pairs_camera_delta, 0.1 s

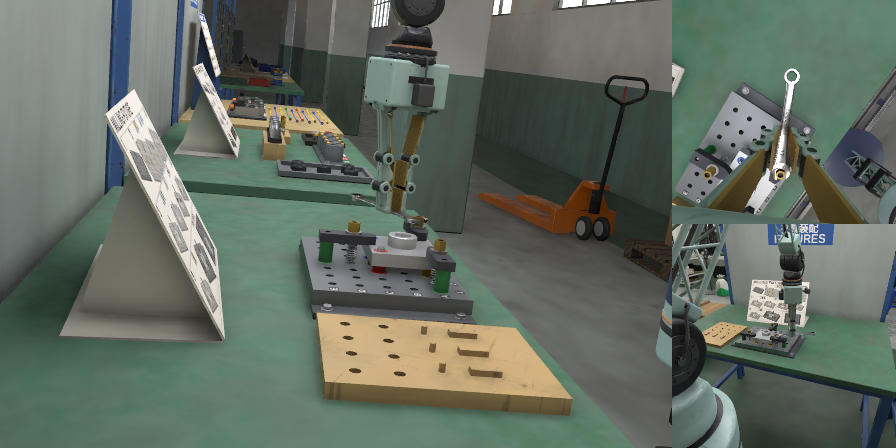R 98 -44 1399, -11 97 21, 85 -1 52, 18. Camera 351, 10 -97 -22

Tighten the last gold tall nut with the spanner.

position x=+12 y=-1 z=+6 rotation rx=-0.5 ry=+9.5 rz=+1.0 grip=-18
